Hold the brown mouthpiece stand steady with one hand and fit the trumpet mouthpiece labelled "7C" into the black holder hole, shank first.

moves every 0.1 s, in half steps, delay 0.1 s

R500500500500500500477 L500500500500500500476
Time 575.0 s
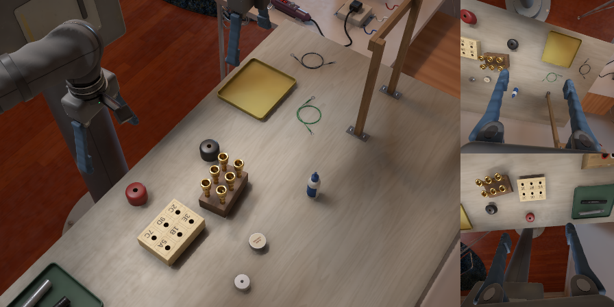C555 R429715409500600500446500416124e357654366 L499717479500600500554500584124e507647562

R509504499499502497500 L498510516497494503500
R522512500496504494460 L494526541491484505500
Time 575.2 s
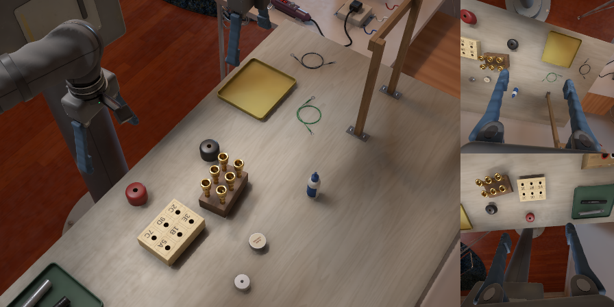C555 R429715409501600500445500416124e357654366 L499717479500600500553501585124e507648563

R539520500492506488460 L491544565487474510500
R551528501488510482460 L488558579483466515500
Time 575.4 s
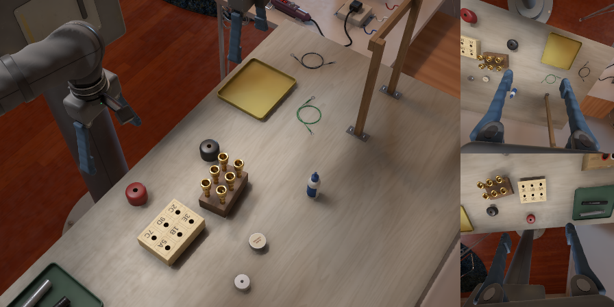C555 R431716409502600499445500417122e358654366 L499719482499600497550503587100e507649565

R561532499485512479460 L485562576484462519500
R565536498485512479460 L484562567483458521500
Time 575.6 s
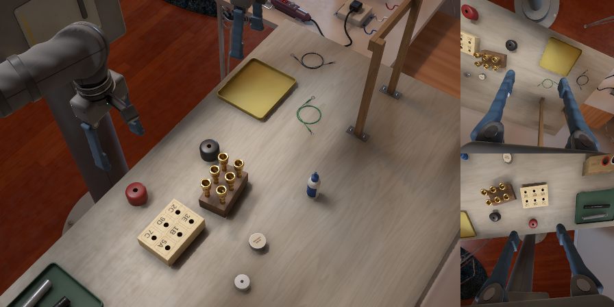C555 R436719409508599494442500419084e362656366 L498725491494599491538511592100e505663580

R570540498483512478460 L485560554485456522500
R570542498483512478460 L485556542485456522500
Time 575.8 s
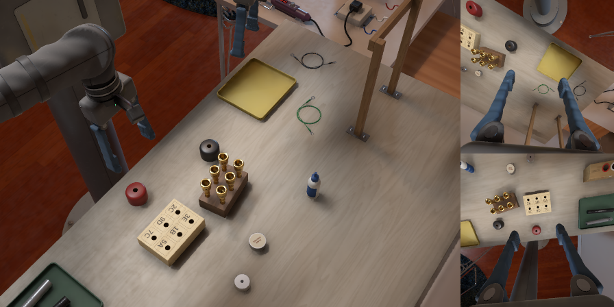C555 R442722409513599489439500421084e365657366 L497730495489598485526518595100e502673588

R570542498481512477460 L487552532485456522500
R570542498481514477460 L488550523487456523500
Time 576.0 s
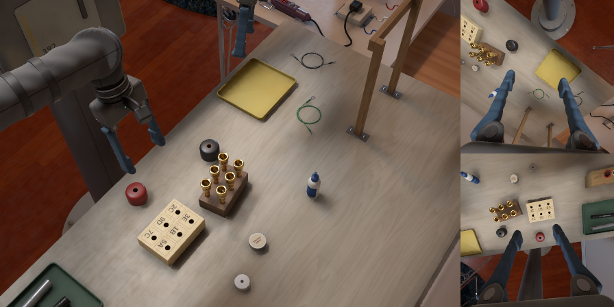C555 R447726408519597484436500423045e370658367 L495734498485597479513523596100e499684594

R570544498481514477500 L490548513487456523500
R570544498481512477500 L491546505487456523500e454582540
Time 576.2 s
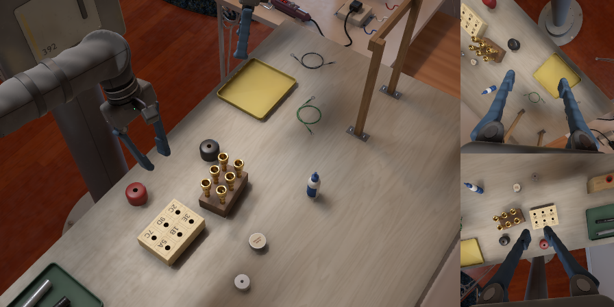C555 R453729408524595478433499426031e375659369 L495738500482595473499527596100e495692598

R570546498481512477500 L493544497487456523500e457570532
R570546498480512479500 L495542491488456523500e459562527
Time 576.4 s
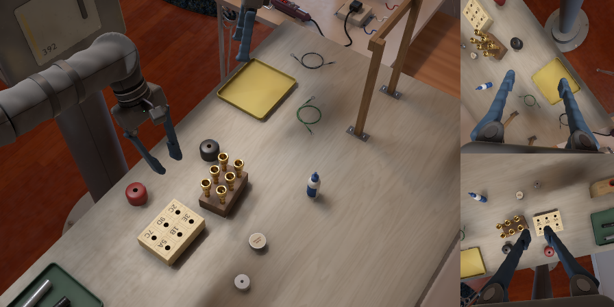C555 R459733408528592472430500428031e380661370 L494742500480592467485530594100e491698601

R570548498480512479500 L495540485488456525500
R570548498480512479500 L496540477488456525500
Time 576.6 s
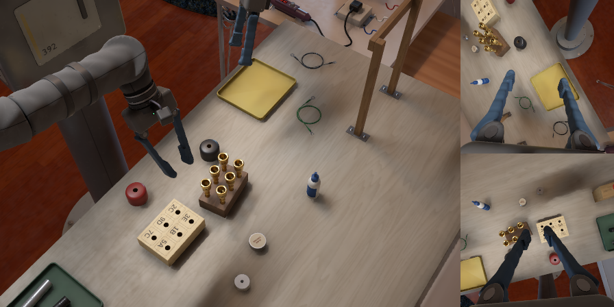C555 R464737408532588466428500431031e385662372 L494745499478590462472532591100e488703603

R570548498478514478500 L497540471488456525500
R570550498478514480500 L497540464490458524500
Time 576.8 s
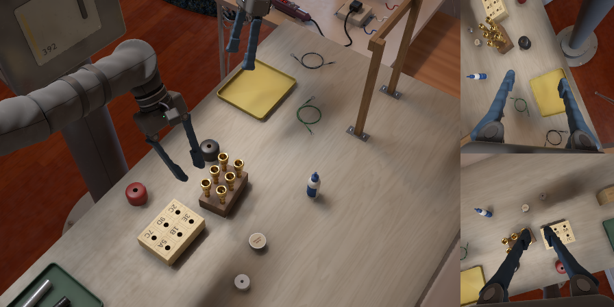C555 R470741408536584460425500434031e391664375 L493748496476587456459532585100e486707604

R568552497478514480500e580510558 L497540458490458526500
R568554497477512482500e584496570 L500540451491458527500
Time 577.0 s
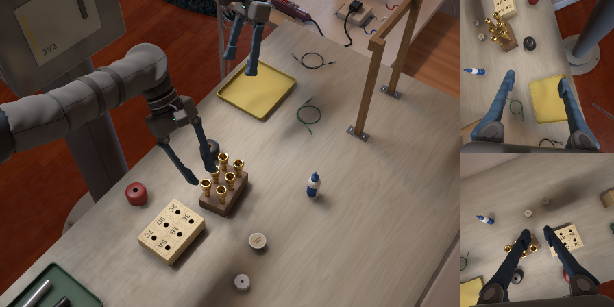C555 R476745407538580453422500437031e398666380 L493752493476584451447531579100e485710604

R568554497477512482500e585488584 L502540442491458529500
R568554497477512482500e585494590 L502542436490458530500
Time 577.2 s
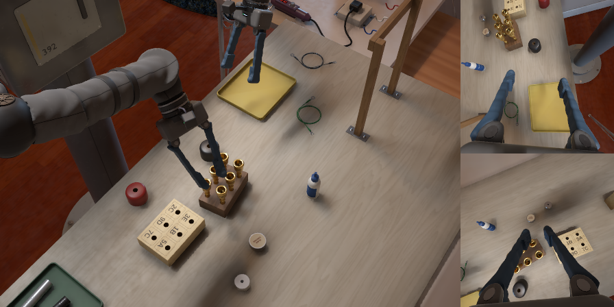C555 R481750407540575447420500440031e405665386 L493755489475581447436527571100e485712603

R564550497479512483500e578510585 L502542425491460533500
R559546498480510486500e567528574 L503544417490464535500
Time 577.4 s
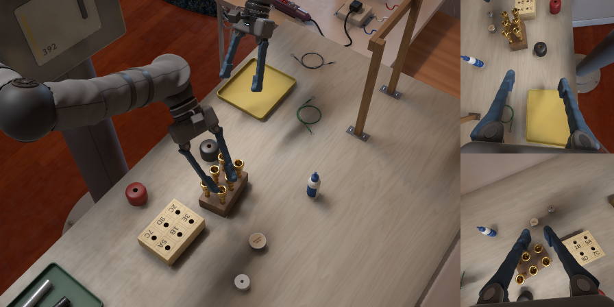C555 R487754407541569441418500443031e412665393 L493759483474577442426523563100e486714601

R550542499484510487500 L506546405491468538500e529558443
R540534497485508490500 L508548395493472540500e522592425
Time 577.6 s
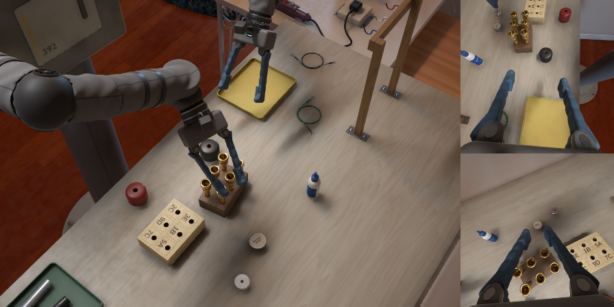C555 R491758407542565436416500445031e416668399 L494762476472573438418516555100e489717597

R529526499 L509550385494478543500
R518514499493502495500 L509550376493486545500
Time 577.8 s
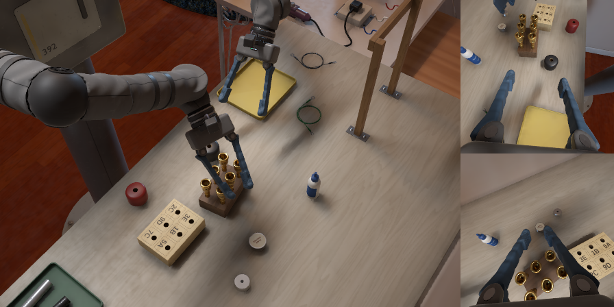C555 R494760407542561433415500447031e419671402 L495766468468568434413507549100e491726590

L506548377494494543500
L505540392496500537500
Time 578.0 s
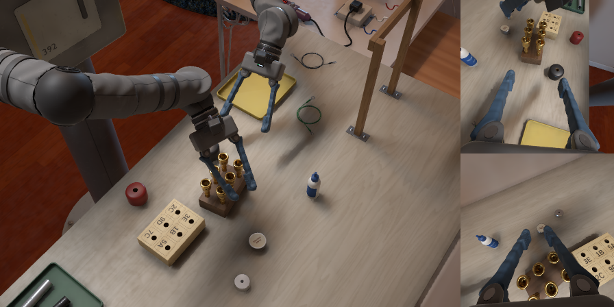C555 R495761407542560432415500447031e420672403 L495770458461563432412496547100e492735580

L502528419498502527500
hold
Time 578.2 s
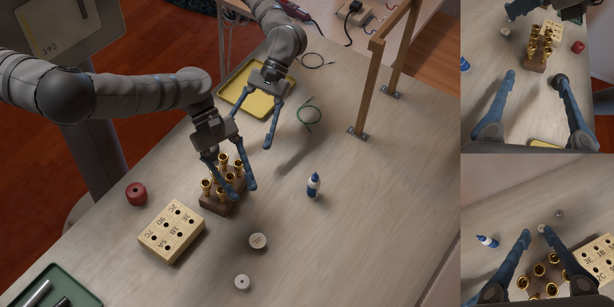C555 R495761407542560432415500447031e420672403 L496773450455558432413488547100e493741572

L499506480
hold
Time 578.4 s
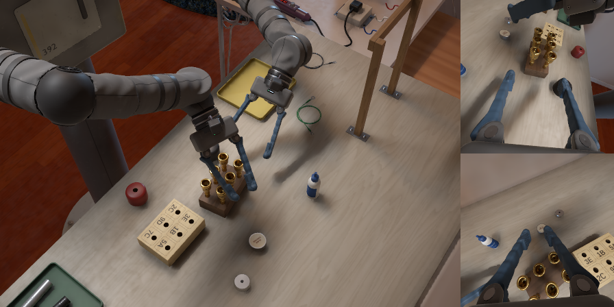C555 R495761407542560432415500447031e420672403 L495774448453557432413486548100e493742569

hold
L501500498
R497500503502500501500 L499502497
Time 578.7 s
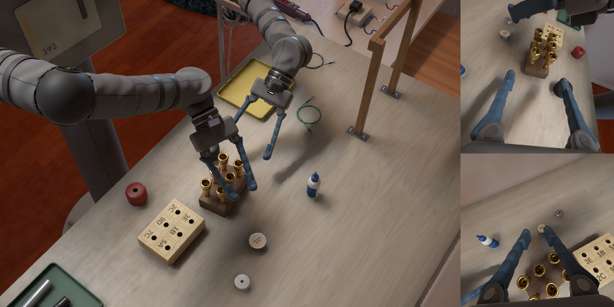C555 R495761407542560432415500447031e420672403 L496774448454557432413486548100e493742569

R488500513510504506500 L493510486
R479500526521510513500 L483520474
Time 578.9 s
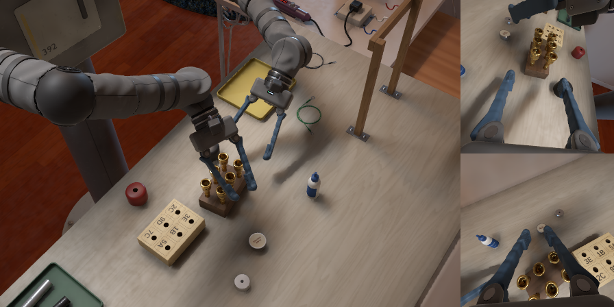C555 R494761407542561433415500447031e420671403 L495774447454557432413486547100e493742568

R469502535529514518500 L473532461
R464504542535518520500 L467540452
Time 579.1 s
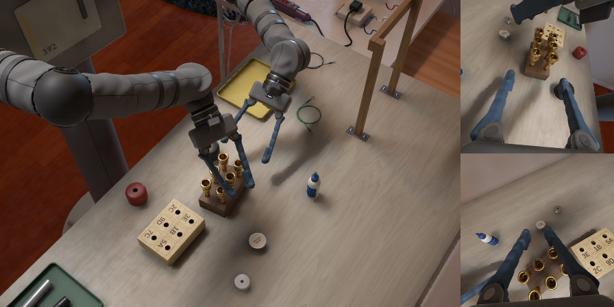C555 R492761410537568436413500450031e419671402 L493777444454557432413486548100e493744566

R460506546537518519500 L467540452
R459506548539518520500 L468538455
